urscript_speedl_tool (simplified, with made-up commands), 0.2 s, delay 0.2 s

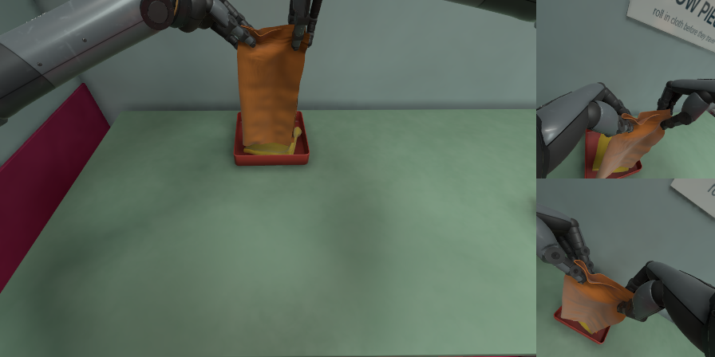R 56 195 552, -14 99 -1, -5 1 100, 0, tips 16 35 124, 24 50 125, 6 50 125, -13 48 121. L -38 192 551, 79 61 0, 0 -1 -100, 0, tips 16 -40 125, 24 -53 126, 6 -53 126, -13 -48 121. Base. Head 0 49. Camera 534, 0 75 66, 100 0 0

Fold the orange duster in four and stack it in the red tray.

right: speedl(in_tool([-0.012, 0.014, 0.069, 0.00, 0.00, 0.00]), a=5)
right: rq_move(255)
right: set_thumb([0.000, 0.000, 0.000])
right: set_index([0.000, 0.000, 0.000])
right: set_middle([0.000, 0.000, 0.000])
right: set_ring([0.000, 0.000, 0.000])
left: speedl(in_tool([-0.053, -0.014, 0.043, 0.00, 0.00, 0.00]), a=5)
left: rq_move(255)
left: set_thumb([0.000, 0.000, 0.000])
left: set_index([0.000, 0.000, 0.000])
left: set_middle([0.000, 0.000, 0.000])
left: set_ring([0.000, 0.000, 0.000])
set_base([0.000, 0.000, 0.00])
set_head([0.00, 0.00])
